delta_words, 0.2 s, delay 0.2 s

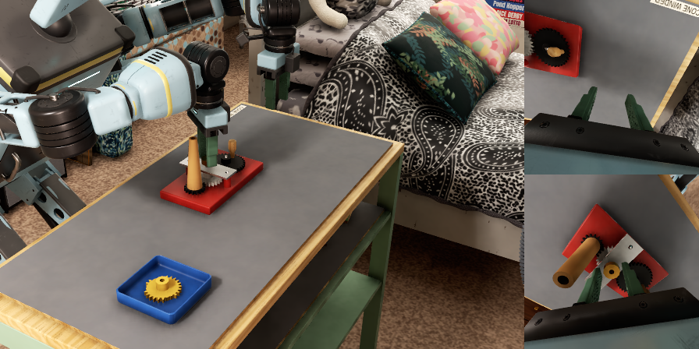R -99 705 1278, 0 100 0, -42 0 91, 36. L 47 650 1453, -1 100 1, 50 0 87, 51. Base. Camera 1592, 1 50 86, 100 -2 0

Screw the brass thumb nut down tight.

R right 0 ccw 2 close 36 L right 0 tipaway 0 B500500500
